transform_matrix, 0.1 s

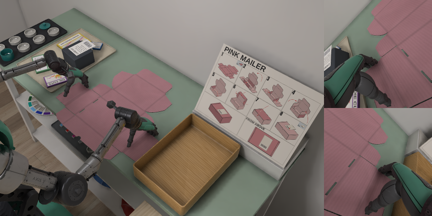R 540 -216 826, -19 -1 -98, 98 -2 -19, 96, tips 15 -12 123, 21 106 124, 4 108 125, -13 107 122, -28 104 102. L 539 196 827, -20 1 -98, -98 2 20, 96, tips 15 12 123, 21 -106 124, 5 -108 125, -13 -107 122, -28 -104 102. Base. Camera -13 -837 1947, 49 44 -75, 67 -74 0
right matrix: 0.013 0.982 -0.190 0.540 1.000 -0.015 -0.007 -0.216 -0.010 -0.190 -0.982 0.826; gripper: 0.096; thumb: 0.015 -0.012 0.123; index: 0.021 0.106 0.124; middle: 0.004 0.108 0.125; ring: -0.013 0.107 0.122; little: -0.028 0.104 0.102
left matrix: -0.024 -0.979 -0.204 0.539 -1.000 0.023 0.006 0.196 -0.002 0.204 -0.979 0.827; gripper: 0.096; thumb: 0.015 0.012 0.123; index: 0.021 -0.106 0.124; middle: 0.005 -0.108 0.125; ring: -0.013 -0.107 0.122; little: -0.028 -0.104 0.102
base: 0.000 0.000 0.000

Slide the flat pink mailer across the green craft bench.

right matrix: 0.026 0.978 -0.209 0.506 1.000 -0.026 0.003 -0.211 -0.003 -0.209 -0.978 0.824; middle: 0.004 0.105 0.126
left matrix: -0.041 -0.976 -0.216 0.506 -0.999 0.040 0.011 0.201 -0.002 0.216 -0.976 0.826; middle: 0.005 -0.105 0.126
